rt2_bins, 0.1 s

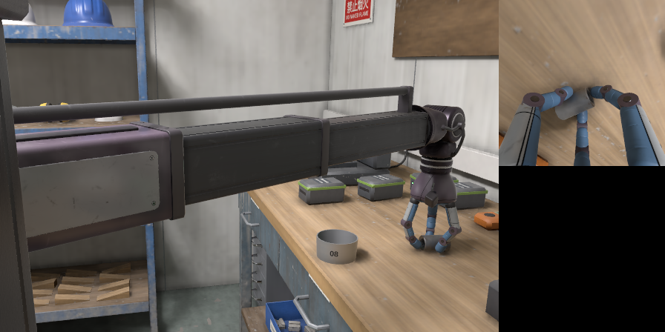R 469 -809 869, -1 0 -100, 92 40 -1, 34, tips 0 -25 148, 21 12 147, -22 14 147. Camera -320 -255 1231, 95 -21 -22, -21 -98 0

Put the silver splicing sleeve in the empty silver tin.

0 128 128 128 128 128 128 218 128 131 127 124 126 126 132 125 126
